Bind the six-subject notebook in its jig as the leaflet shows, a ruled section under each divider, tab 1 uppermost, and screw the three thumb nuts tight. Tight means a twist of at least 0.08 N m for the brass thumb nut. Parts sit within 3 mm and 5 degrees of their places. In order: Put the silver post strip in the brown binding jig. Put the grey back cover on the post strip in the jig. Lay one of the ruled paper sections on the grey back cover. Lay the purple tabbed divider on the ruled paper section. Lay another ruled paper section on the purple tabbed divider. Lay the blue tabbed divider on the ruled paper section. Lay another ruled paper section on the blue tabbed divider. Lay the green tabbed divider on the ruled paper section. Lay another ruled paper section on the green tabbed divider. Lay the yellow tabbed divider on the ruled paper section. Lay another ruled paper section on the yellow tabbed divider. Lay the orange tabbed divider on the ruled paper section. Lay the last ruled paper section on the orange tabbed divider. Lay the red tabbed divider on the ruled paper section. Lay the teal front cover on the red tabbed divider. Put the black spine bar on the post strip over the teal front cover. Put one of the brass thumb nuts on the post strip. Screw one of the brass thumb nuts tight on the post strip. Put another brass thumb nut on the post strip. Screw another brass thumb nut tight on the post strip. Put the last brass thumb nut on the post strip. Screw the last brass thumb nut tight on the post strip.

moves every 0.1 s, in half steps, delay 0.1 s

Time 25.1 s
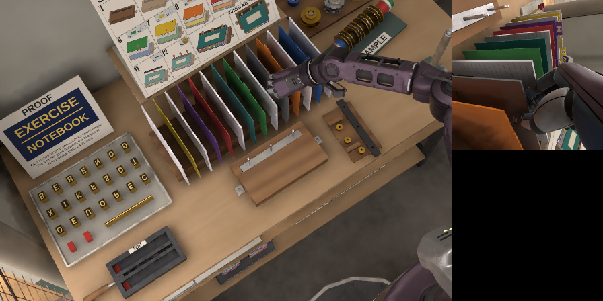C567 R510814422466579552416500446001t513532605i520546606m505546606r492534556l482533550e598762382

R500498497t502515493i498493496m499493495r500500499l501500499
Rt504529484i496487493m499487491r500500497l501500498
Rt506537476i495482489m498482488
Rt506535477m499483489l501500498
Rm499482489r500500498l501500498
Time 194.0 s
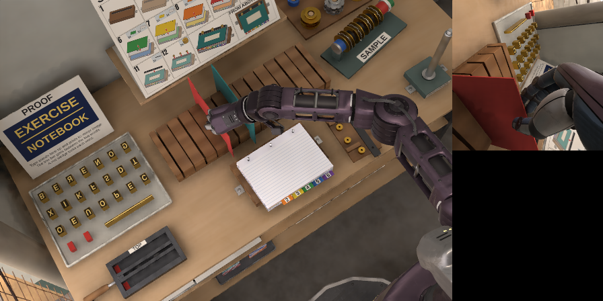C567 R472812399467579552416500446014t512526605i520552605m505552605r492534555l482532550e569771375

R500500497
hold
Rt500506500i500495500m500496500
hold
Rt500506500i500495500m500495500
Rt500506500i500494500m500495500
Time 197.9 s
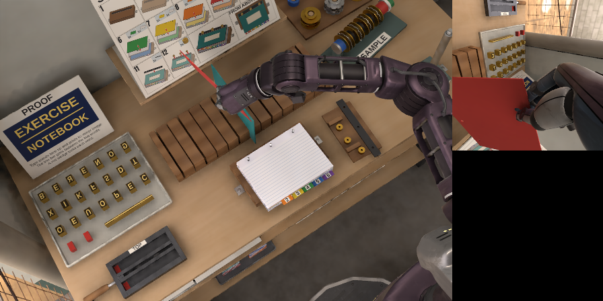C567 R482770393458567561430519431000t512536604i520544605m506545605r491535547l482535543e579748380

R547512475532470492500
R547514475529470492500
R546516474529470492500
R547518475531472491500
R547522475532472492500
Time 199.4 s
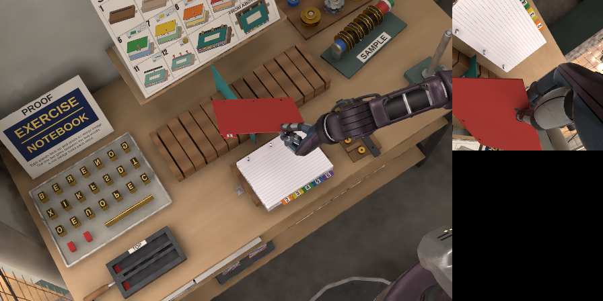C567 R514785378422530555491581443000t512536604i520544605m506545605r491535547l482535543e612752382

R547544478532470492500
R544550478531470494500
R542562479529472492500
R539576482527476492500
R533584484523480494500t507534478i495482490m498482488r500501499
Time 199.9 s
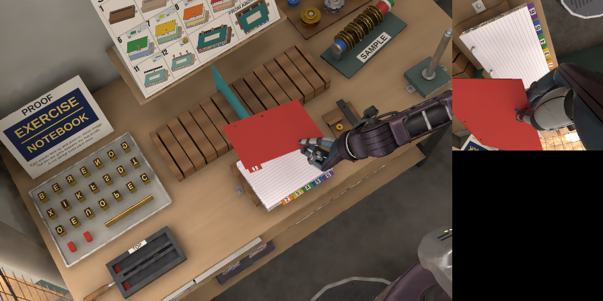C567 R524797373412522541507593465000t512536604i520544605m506545605r491535547l482535543e622756379

R527588486518482496500
R523588487515484496500
R520582489515486496500
R514564492
R506546495506496498500
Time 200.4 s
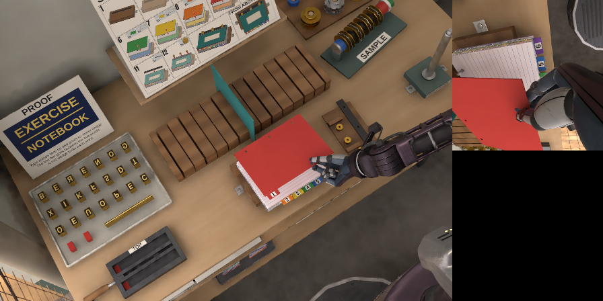C567 R531816370407520532514597481000t512536604i520544605m505544604r491536547l482535542e627765376

R500524497
R499510498
hold
hold
hold
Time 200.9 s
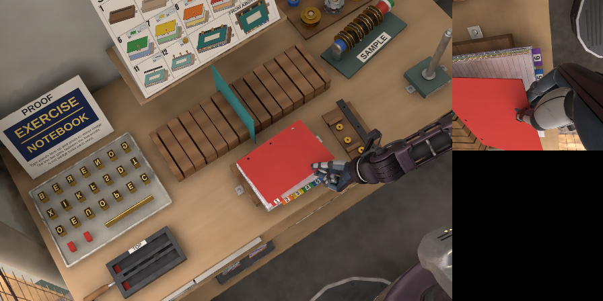C567 R532823370407520530516597484000t512536604i520544605m505544604r491536547l482535542e626768376

hold
hold
hold
R497500500
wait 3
R500512497502502509500
R500524497502504516500
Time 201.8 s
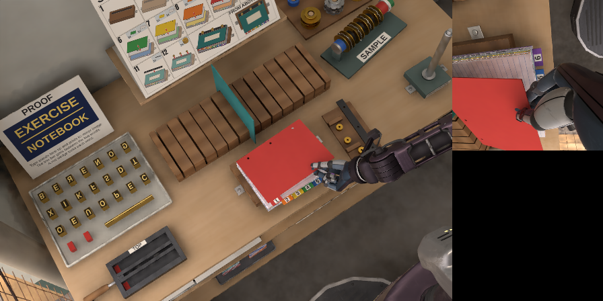C567 R531823370407520530516597484000t512536604i520544605m505544604r491536547l482535542e626768376

R503530498502504516500
R503522498
R502512499500496503500
R499506498500492500500
R499502498500502500500
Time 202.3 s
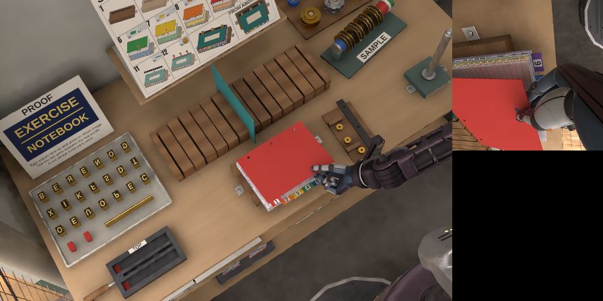C567 R532827370406512532507599485000t512536604i520544605m505544604r491536547l482535542e628772374

R498502497500512497500t506534478m499483489
R498500497499510496500
R496496498497498492500
R497498500494494492500
R498502501492496493500
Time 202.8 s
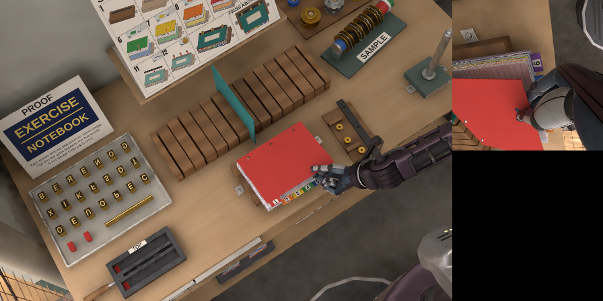C567 R531828370407515533510598483000t512536604i520544605m505544605r491536547l482535542e627773374

R497504500
R497502500
hold
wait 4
R500502497
hold
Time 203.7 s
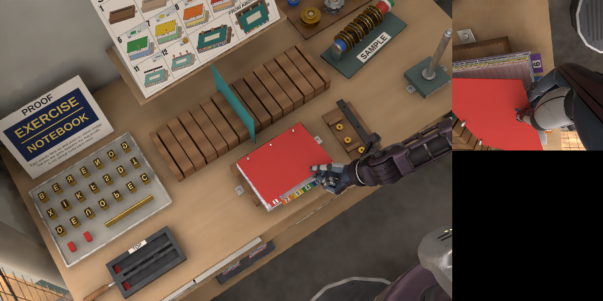C567 R531828370407518532512597480000t512536604i520544605m505544605r491536547l482535542e626771375

hold
hold
R499498498499500498500t504527485i497486493m499486492
R499496498t501510496i499495498m500495497
R499494498t500499500i501501500m500501500
R499494498t501497500i502503500m500503500
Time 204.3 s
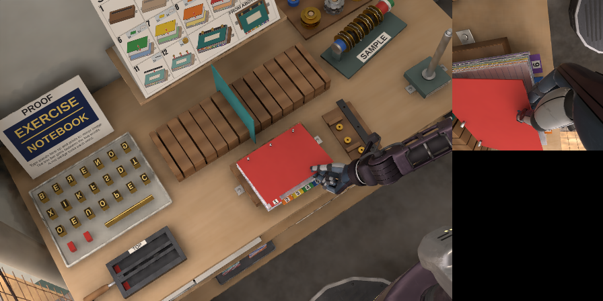C567 R531828370407519531513597480000t511535604i518544605m505545605r491536547l482535542e626771375

R500494497t500496500i501505500m500505500
R503494495t501492500i501507500m500508500r500499503l500499503
R510498487
R517502476t501495500r500499506l500499505
R524502469m500499500r500499503l500499502
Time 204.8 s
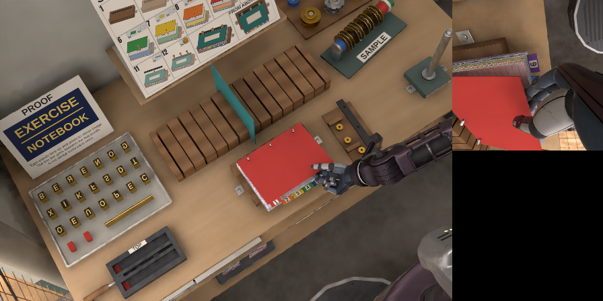C567 R532828369407519532513597480012t512528604i520552605m505553605r492535549l482534545e627770375

R525494470l500500501
R518476478i500499500r500500502l500500501
R506462488498502501500
R490462503491508502500r500500502
R476472514481518505500r500500502l501500501
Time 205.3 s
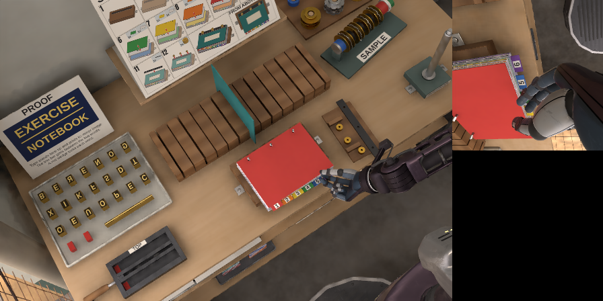C567 R537823364407519532512597479013t513526604i520552606m505552605r492534554l481533548e631770373

R464478526474524506500l501500501
R460478530469528506500
R458478531469528506500l500500501
R460478530468530508500
R460478530469530506500
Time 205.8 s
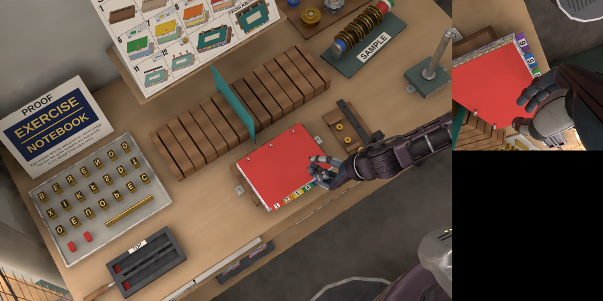C567 R530819370413523544503591459013t513526604i520552606m505552605r492534555l482533549e626768376

R460476530469530506500e470488514
R460476530469528506500
R460478530468528508500
R460478530468528508500
R459476532469530506500
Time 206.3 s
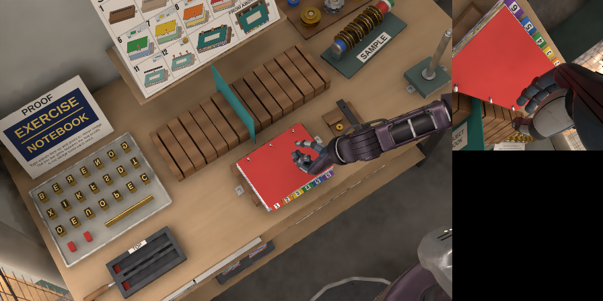C567 R520813379425532558484576437013t513526604i520552606m505552605r492534555l482533549e618766379

R459476532469530506500
R459476532469530506500
R460476530471528508500
R460476530469528506500
R460476530468528508500
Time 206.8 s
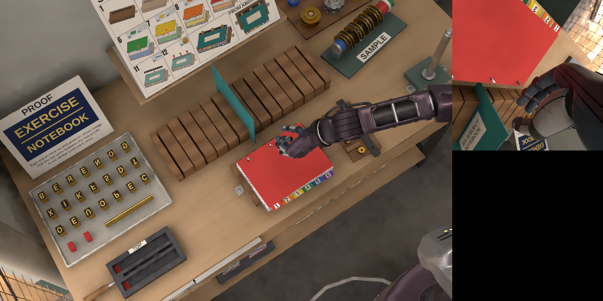C567 R511808387437544564464557426013t513526604i520552606m505552605r492534555l482533549e611765381

R459476532468530508500
R459476532471530508500
R459476532469530506500
R461476531469528506500
R461478531469528506500
